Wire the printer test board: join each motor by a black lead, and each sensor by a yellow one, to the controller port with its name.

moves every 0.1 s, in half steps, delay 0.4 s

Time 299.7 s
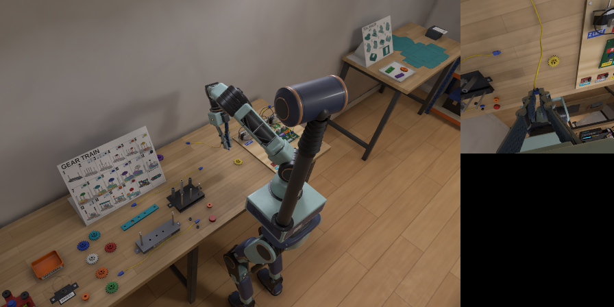C545 R514802574529591471572499570011e513701516

R432410556520482525500
R438408550520480528500
R443406548518478529500
R458408540515478526500
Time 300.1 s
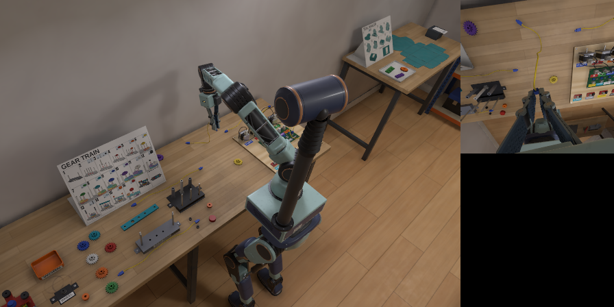C545 R499784587517598487564499577011e517695516

R474410534513478521500
R493416522509480519500e534474499
R510424515507480517500
R524430506506482516500
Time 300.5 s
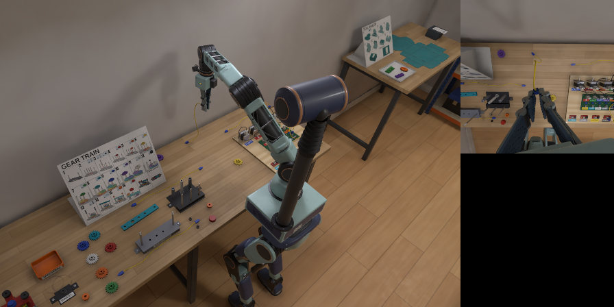C545 R488766596501600500553500585011e523690516

R534436499505484512500
R541448495504486507500
R546460494500490503500
R549470491499494499500
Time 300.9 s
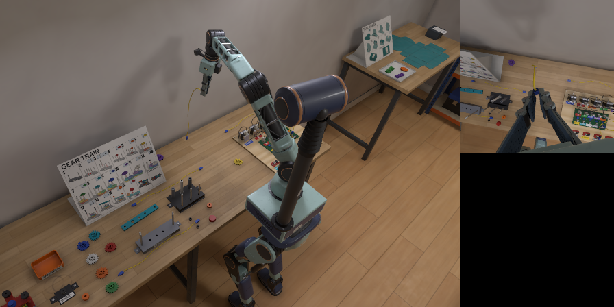C545 R488747600486599507538499593011e533682515

R549480489499498496500
R545488487
R536490489
R524494494
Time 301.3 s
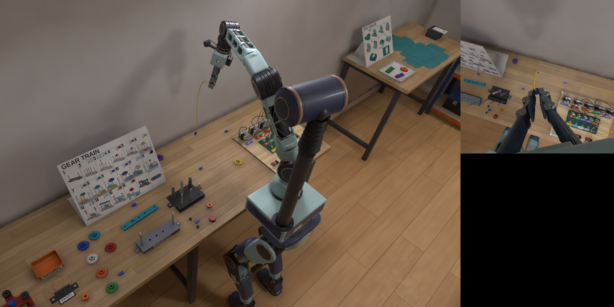C545 R498737599482598506530499595011e542677512

R514496498500500500500
R507500499
hold
hold
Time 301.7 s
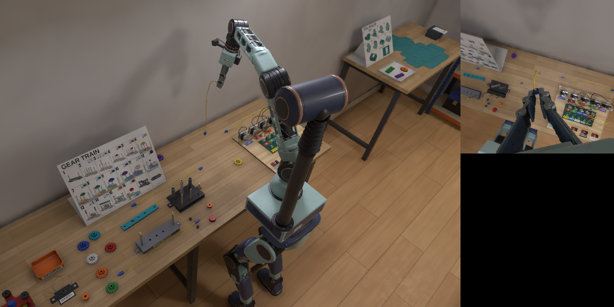C545 R506735597483598506530499595011e547674510

hold
hold
hold
hold
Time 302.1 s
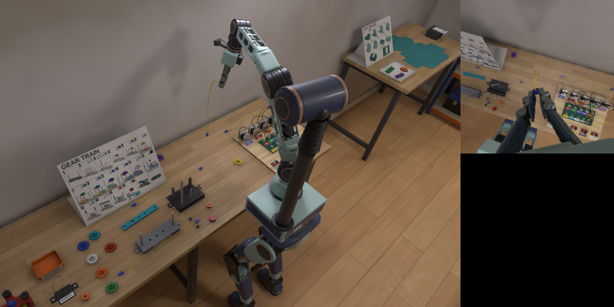C545 R507735596483598506530499595011e549674509

hold
B498500500
B489496500
B476491500
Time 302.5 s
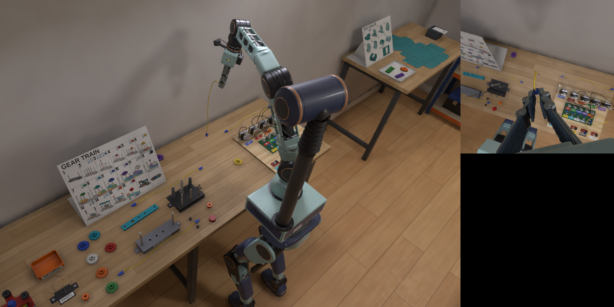C545 R507735596483598506530499595011e549674509

B462486500
B452483500
B447481499
B449482499
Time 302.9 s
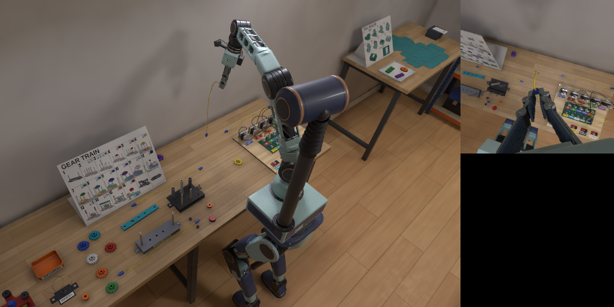C545 R511735594483598506530499595011e553674507

B455484500
B467488500
B482494500
hold
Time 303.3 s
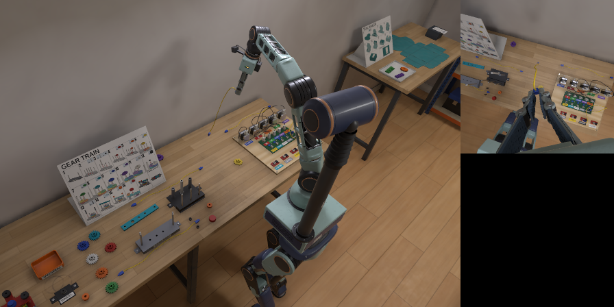C545 R529735584483598506530499595011e567674498

hold
hold
hold
hold
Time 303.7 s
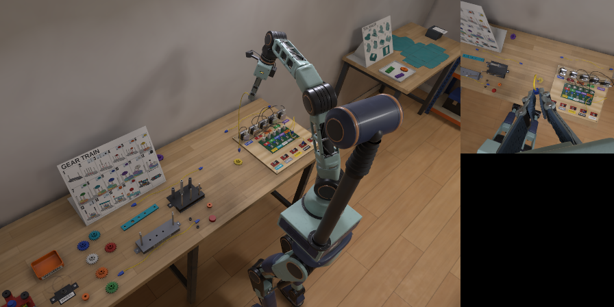C545 R540735577482598507530499595011e582674490

hold
hold
hold
hold
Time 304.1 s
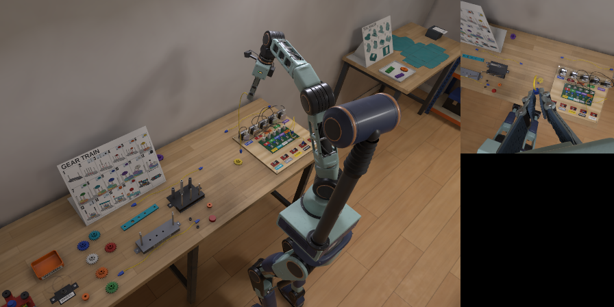C545 R539735577483598506530499595011e581674490

hold
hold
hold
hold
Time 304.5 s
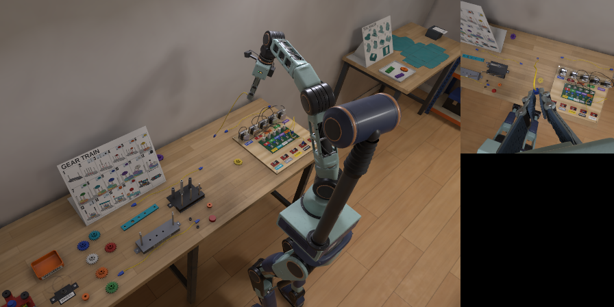C545 R539735577483598506530499595011e581674490

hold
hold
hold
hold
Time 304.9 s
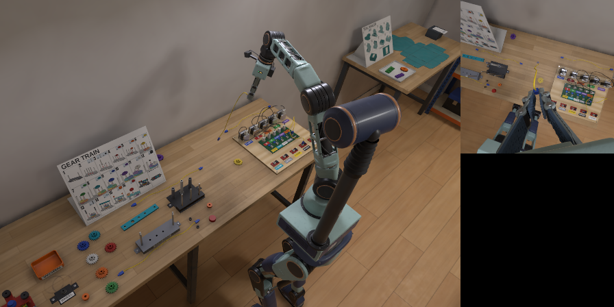C545 R539735577483598506530499595011e581674490

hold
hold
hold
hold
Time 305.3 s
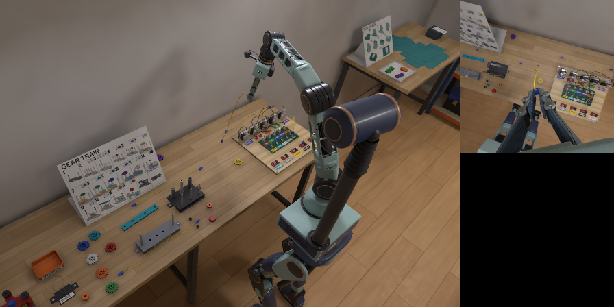C545 R539735577483598506530499595011e581674490

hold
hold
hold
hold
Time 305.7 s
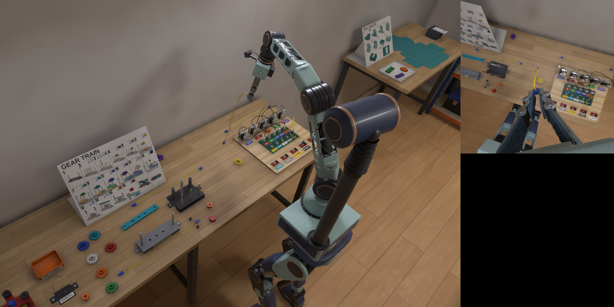C545 R539735577483598506530499595011e581674490

R502500496499498499500
R505500490499496496500
R508500482498492491500
R511498474496488487500
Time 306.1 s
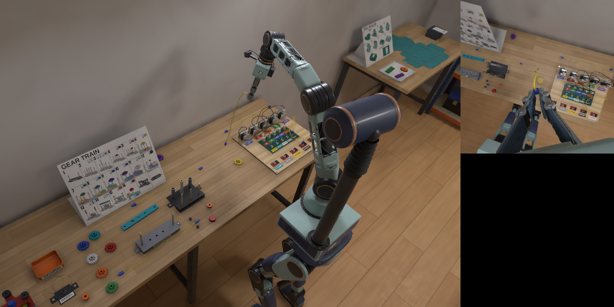C545 R539735577483598506530499595011e581674490

R515498465495482480500
R517500458496480477500
R514506450497478476500
R516510443497478476500
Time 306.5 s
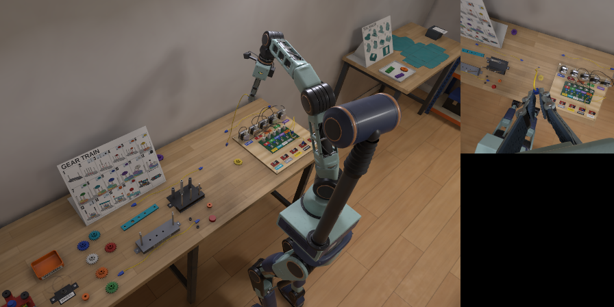C545 R541735575487599504526499597011e581674490

R518516439497480476500
R519526440497482476500
R519538446500484476500
R517548450500486476500
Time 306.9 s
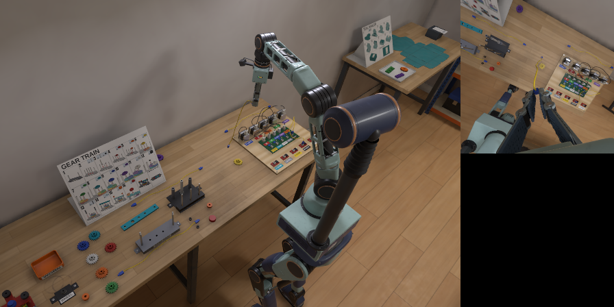C545 R544735565503600501511499599011e581673487

R516558461500492479500
R514568474499498484500e484504488
R516578488499506493500e481506493
R518582502500512500500
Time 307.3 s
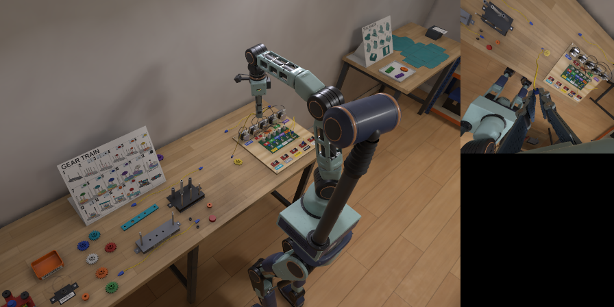C545 R548743551523597502496499600011e585671480

R527586521500518508500
R533586537499520514500
R538584552502522520500
R540580560504524523500
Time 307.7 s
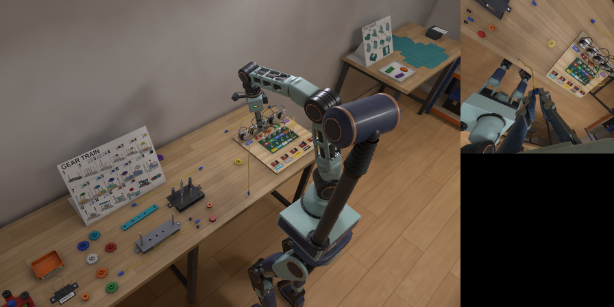C545 R551758548530595501498500600011e583672479

R547572568507528532500
R551568575509530537500
R556562584512532543500
R559558590517534546500e528506561
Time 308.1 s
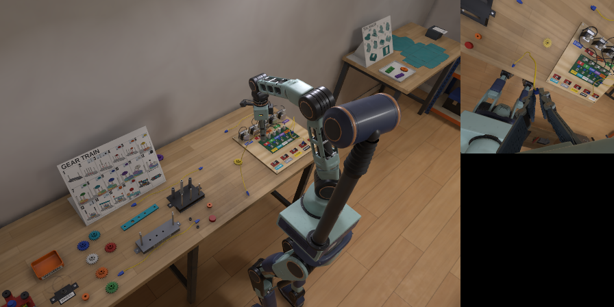C545 R560778558517598497516500599011e578674486

R561556596523534549500
R563552594526534547500
R563550594527534543500
R559550590526532538500
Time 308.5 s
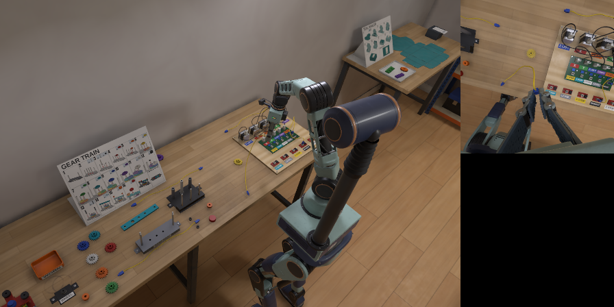C545 R570791573491600502536501593011e581675494

R553550581525528531500e540540584
R551550575524524527500e533548583
R544548568521520521500
R542546562519516518500
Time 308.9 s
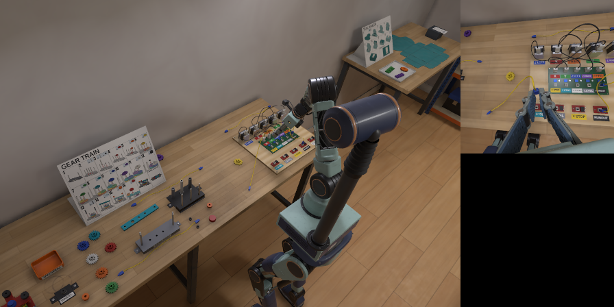C545 R586805594462588527560501580011e592680516

R535544554515512514500
R527540545512510511500
R521536535508506506500
R515532526
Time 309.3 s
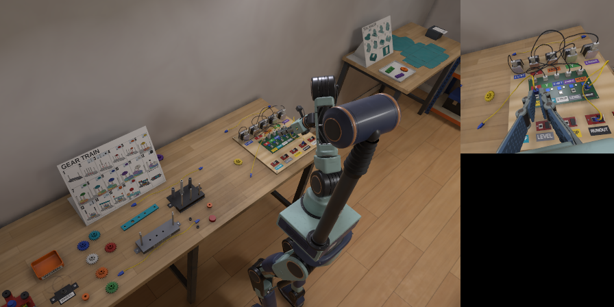C545 R596815606455577544570501571011e598688529

R512526519
R509524516
R508520512
R506514510
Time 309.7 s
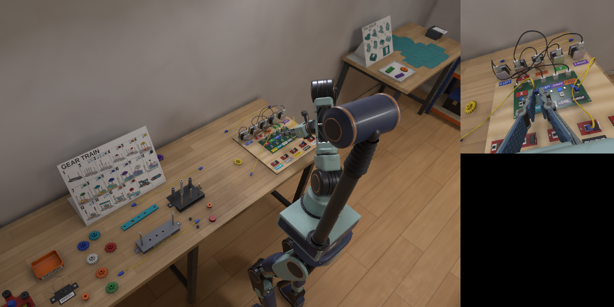C545 R602825615453571552574500567011e603701543

R505510506
hold
R501502501
hold
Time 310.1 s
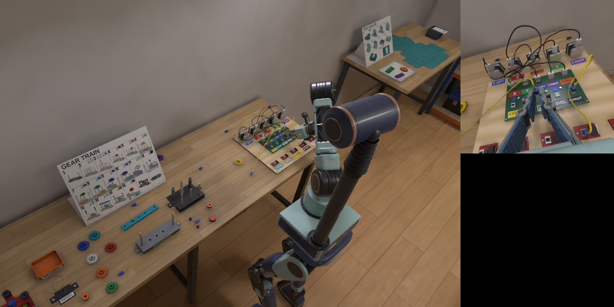C545 R604829618453571552574500567011e604705546

R500500500500502500500
hold
hold
hold
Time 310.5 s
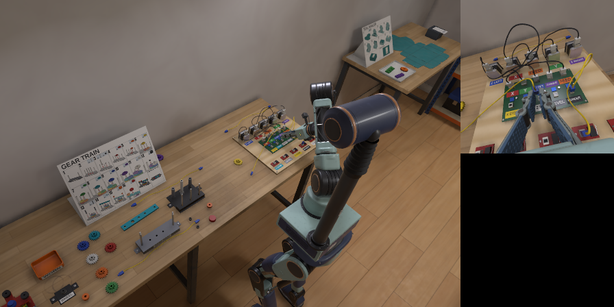C545 R605830619453571552574500567011e605706547

hold
hold
hold
hold
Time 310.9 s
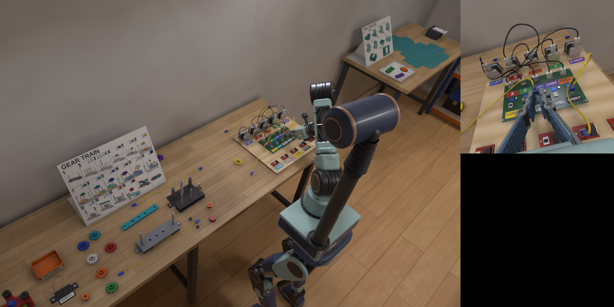C545 R605830618453571553575500566011e605706547

hold
hold
hold
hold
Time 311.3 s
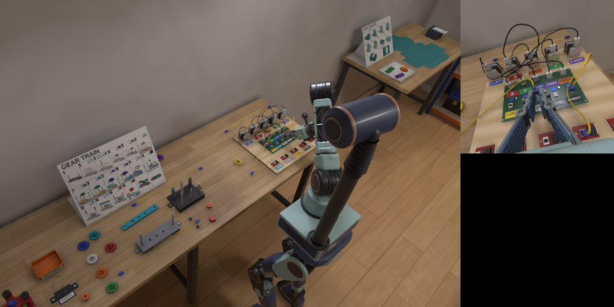C545 R605830618453571553575500566011e605706547

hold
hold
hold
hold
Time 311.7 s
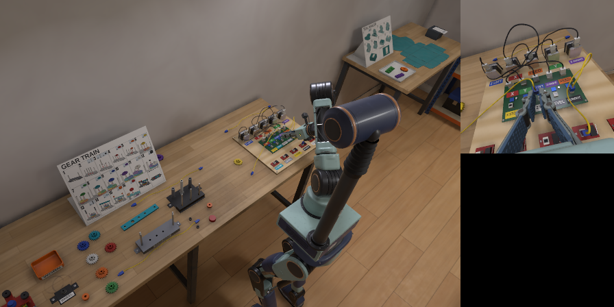C545 R605830618453571553575500566011e605706547

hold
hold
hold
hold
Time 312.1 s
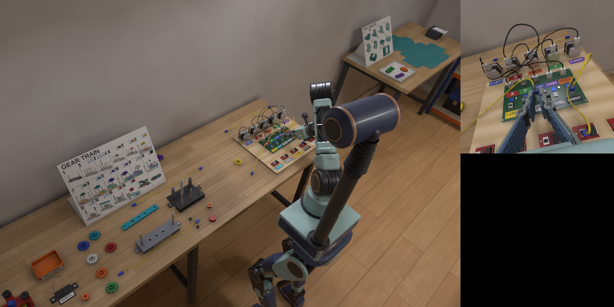C545 R605830618453571553575500566011e605706547

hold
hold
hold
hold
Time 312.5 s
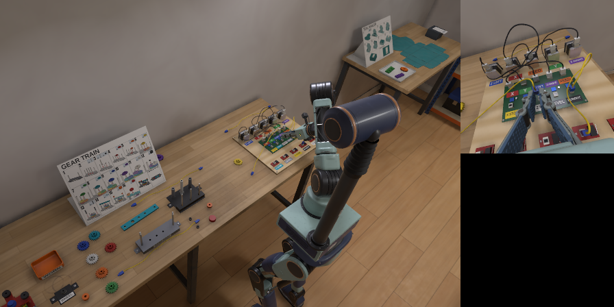C545 R605830618453571553575500566011e605706547

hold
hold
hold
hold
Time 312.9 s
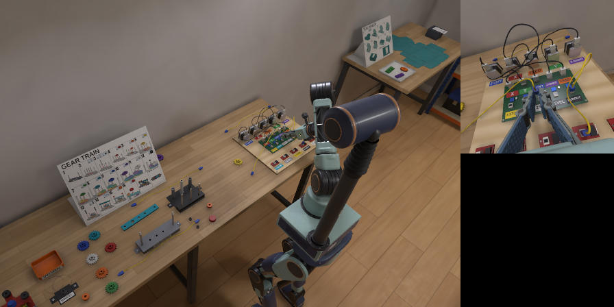C545 R605830618453571553575500566011e605706547

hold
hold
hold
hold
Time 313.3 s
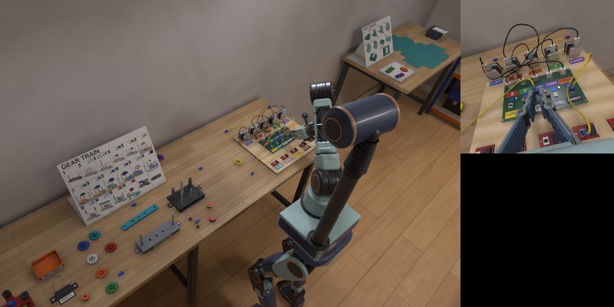C545 R605830618453571553575500566011e605706547

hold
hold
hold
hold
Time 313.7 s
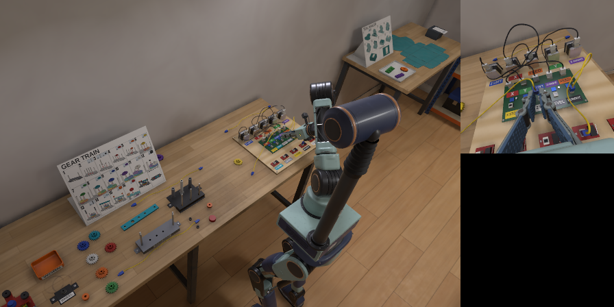C545 R605830618453571553575500566011e605706547

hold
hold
R503512500
R506522498500500497500
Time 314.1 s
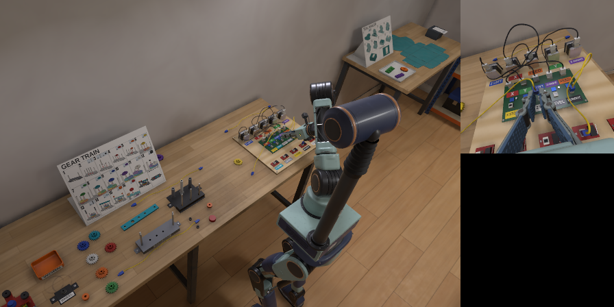C545 R605830618453571553575500566011e605706547

R504524499
R501518499
R500514500
R500512500
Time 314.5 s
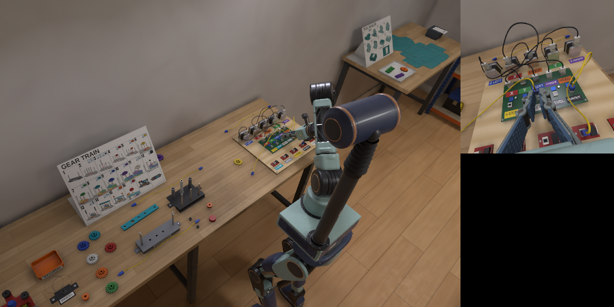C545 R605832618454571553575500567011e605708548

R500508500
R500506500
R500508500
R500510500
